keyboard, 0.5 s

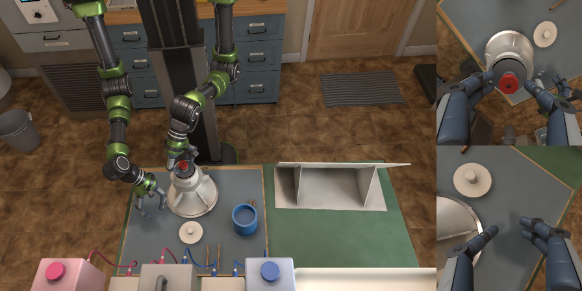R -342 1094 530, 12 88 -45, -81 -18 -56, 36, tips 0 -27 145, 12 26 147, -12 26 147. L -213 944 632, 0 100 0, -61 0 -79, 49, tips 0 33 145, 12 -32 147, -12 -32 147. Base. Camera 1983, -7 80 60, 100 9 0

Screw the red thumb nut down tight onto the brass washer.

L> f1 s1 x17 thumb 0 -10 0 index 0 10 0 middle 0 10 0
